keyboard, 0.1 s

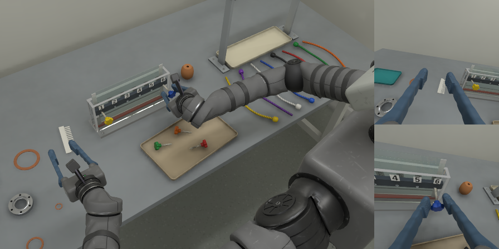R -12 1013 976, -33 51 80, 77 -34 54, 28. L -295 913 642, -57 18 81, 82 0 57, 42. Camera 1118, 4 77 63, 100 -5 0

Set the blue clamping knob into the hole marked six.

R> a1 w1 x28
